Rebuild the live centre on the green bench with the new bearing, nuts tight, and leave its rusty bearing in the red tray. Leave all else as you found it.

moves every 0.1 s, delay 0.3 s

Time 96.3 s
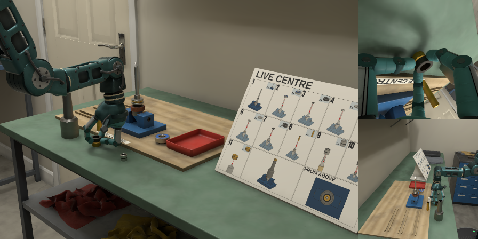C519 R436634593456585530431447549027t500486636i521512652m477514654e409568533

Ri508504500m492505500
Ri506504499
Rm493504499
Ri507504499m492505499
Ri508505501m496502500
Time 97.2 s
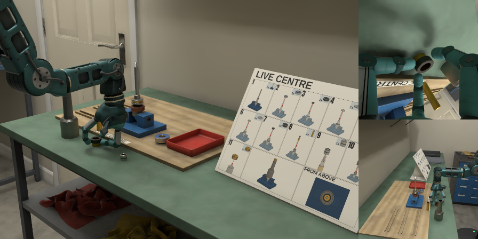C519 R436634593457585530431447549043t500486636i532518652m466520653e409567533

R501494499
R503488498
R506484499500501500500
R511483501500503500500
R523480506500507500500
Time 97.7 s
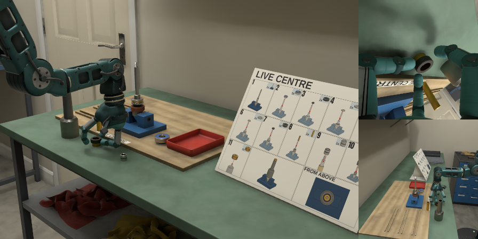C519 R437633593457585530431447549044t500486636i533519652m466519653e409568533

R535478510500511500500
R545475515501514501500
R549476519500515501500
R549478525500516500500
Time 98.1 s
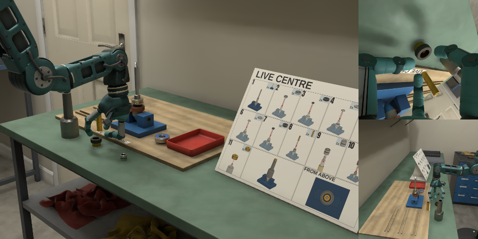C519 R444625594459585533434447554044t500486636i533519652m466519653e414565536

R544482530500515499500
R530487534500513499500
R515491535499510499500
R503495530499504500500
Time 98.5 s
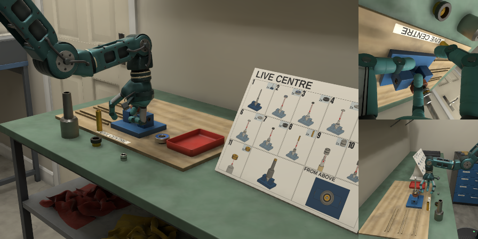C519 R463616603466584542448446566044t500486636i533519652m466519653e428554546

R498498520500499500500
R496500510
hold
hold
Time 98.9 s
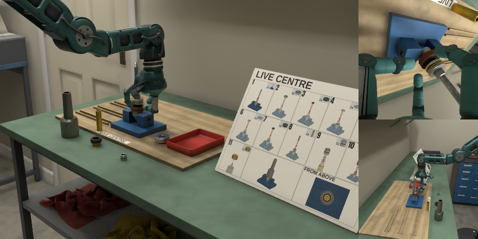C519 R469613616471585544455447572044t500486636i533519652m466519653e434543557

hold
R498501503
R496502507
R495502509
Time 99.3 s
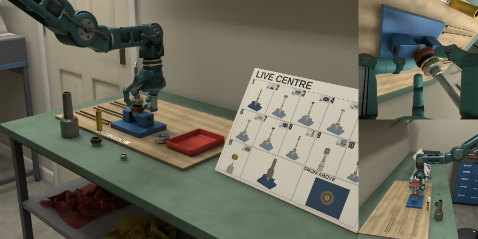C519 R469613618471585544454447571044t500486636i533519652m466519653e434543557

R495502508
hold
hold
hold
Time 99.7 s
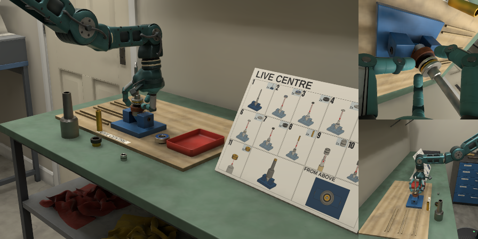C519 R467614621471585544454447571044t500486636i533519652m466519653e433541559

R500500500
Ri494497501m507496500
hold
Ri494497500m506496500
Ri494496500m505497500
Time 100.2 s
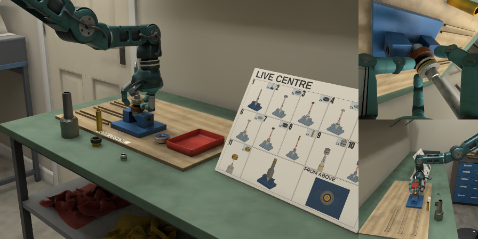C519 R467614621471585544454447571044t500486636i533519652m467519653e433541560

Ri495497499m505497499
Ri495497499m507496499
Ri493496498m508495498
Ri491495498m509495498
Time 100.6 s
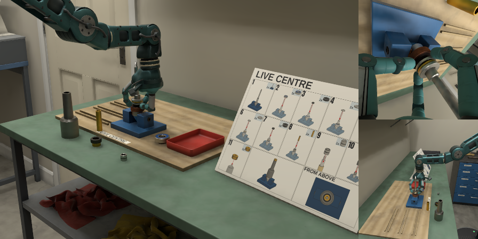C519 R467614621471585544454447571034t500486636i527516653m473516653e433540560

Ri491495497m510494497
Ri490494496
hold
hold
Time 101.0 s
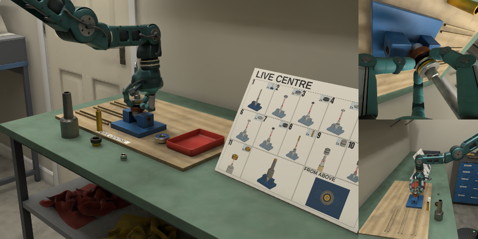C519 R467614621471585544454447571033t500486636i526515653m474515653e433540560

R500496500
R500492500
R500489500
R500488499
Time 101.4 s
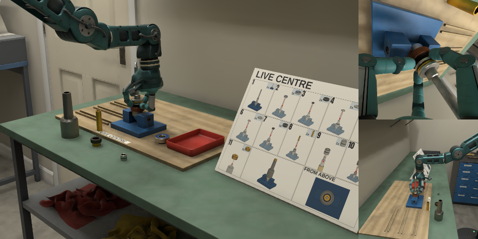C519 R466614621471585544454447571032t500486636i525515653m474515654e433541559

R500487499
R500487499
R501488500
R501490500
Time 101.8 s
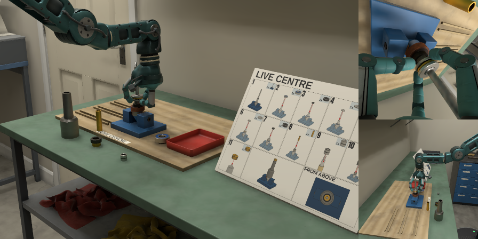C519 R466609621471585544454447571032t500486636i525514653m474515654e432542559

hold
hold
hold
R499499500
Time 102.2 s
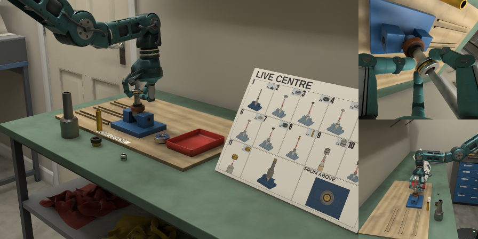C519 R467605621471585544454447571032t500486636i525514653m474515654e432542558

hold
hold
R501493500500497500500
R501485501500495500500
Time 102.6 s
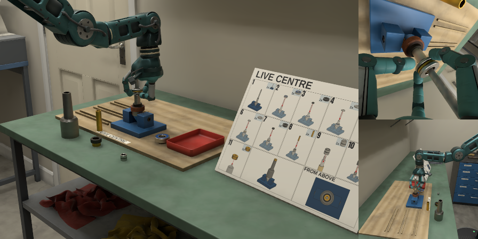C519 R467605621471585544454447571032t500486636i525514653m474515654e432543558

R502471501500491500500
R502461501500487500500
R503454502500484500500
R502453502500484500500
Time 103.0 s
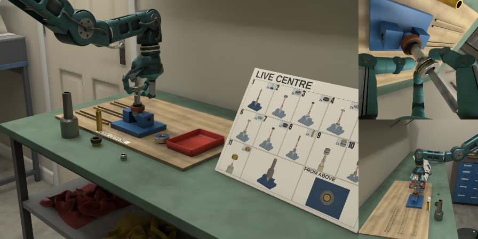C519 R467601621469585543450447569032t500486636i525514653m474515654e433541559

R502458502500486500500
R501466501500487500500
R497476500500486500500
R492485498500484501500
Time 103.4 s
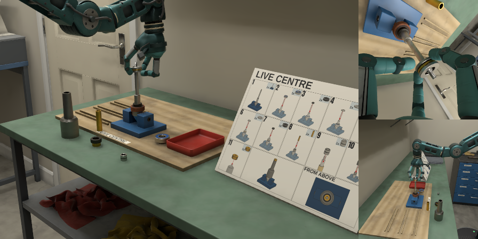C519 R467582622460585535437447557032t500486636i525514653m474515654e437534563

R482497492500482501500
R474508485501480501500
R471525478501483501500
R473537475500489501500
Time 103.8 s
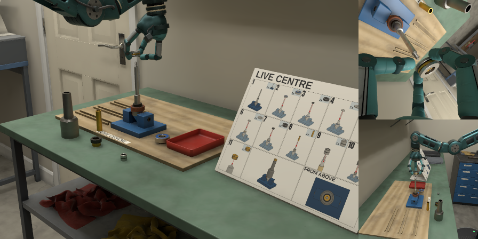C519 R465573621454585526426447542032t500486636i525514653m474515654e437532565

R476546474
R478549475
R480550476500502500500
R480550476500505500500
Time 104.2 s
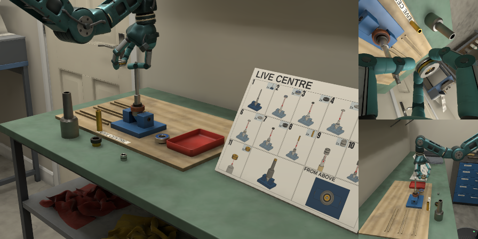C519 R454585612449584516420446526032t500486636i525514653m474515654e428547557

R480550476500509500500
R480549476500513499500
R481547478500516499500
R483542481500517499500
